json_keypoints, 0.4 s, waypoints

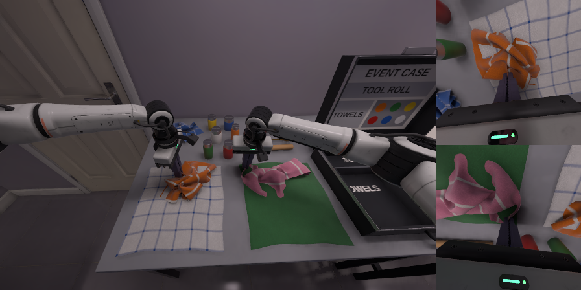R 525 -116 875, 14 0 -99, 2 100 0, 2. L 468 150 901, 0 0 -100, -99 11 0, 3. Base. Head 0 45. Camera 151 0 1368, 71 0 -71, 0 -100 0
{"right": {"points": [508.7, -115.2, 994.0, 525.2, -126.7, 875.2, 525.7, -104.7, 875.2]}, "left": {"points": [468.3, 150.1, 1020.5, 456.7, 151.1, 900.6, 479.4, 148.6, 900.5]}, "base": [0.0, 0.0, 0.000], "head": [0.001, 0.784]}

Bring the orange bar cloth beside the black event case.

{"right": {"points": [507.6, -116.2, 1012.0, 524.1, -129.2, 893.2, 524.8, -104.1, 893.2]}, "left": {"points": [468.3, 150.2, 1039.5, 455.9, 151.2, 919.6, 480.2, 148.6, 919.5]}}
